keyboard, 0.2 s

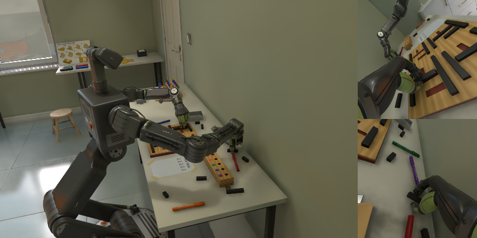R 231 817 1331, 0 100 2, 19 -2 98, 27, tips 15 25 125, 24 68 125, 6 68 125, -10 40 66, -21 39 60. L -36 791 1601, 12 97 -21, -24 23 94, 10, tips 14 -33 124, 24 -57 125, 6 -59 126, -10 -43 56, -22 -42 51. Base. Camera 832, -3 42 91, 100 7 0

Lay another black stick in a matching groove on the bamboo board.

R> x1 L> x10
